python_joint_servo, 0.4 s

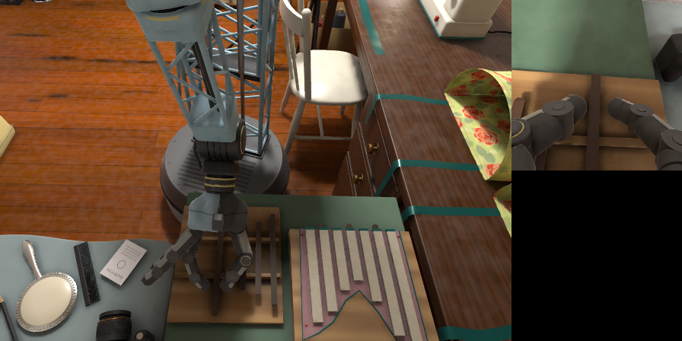R joints -20 80 7 110 12 -61 80, 680 272 54, 75 19 -64, 28 -96 5, 20, tips 0 -22 176, 30 122 159, 0 21 178, -30 122 159. Torso joints 771. Camera 852 397 706, -56 -16 -81, -30 95 2
arm.servo_j([-0.358, 1.389, 0.124, 1.919, 0.206, -1.060, 1.394])
arm.gripper.move(0.020)
arm.move_thumb(0.000, -0.022, 0.176)
arm.move_index(0.030, 0.122, 0.159)
arm.move_middle(0.000, 0.021, 0.178)
arm.move_ring(-0.030, 0.122, 0.159)
torso.move(0.771)

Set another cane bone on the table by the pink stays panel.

arm.servo_j([-0.357, 1.432, 0.124, 1.878, 0.202, -1.063, 1.392])
arm.move_index(0.030, 0.125, 0.157)
arm.move_ring(-0.030, 0.126, 0.156)
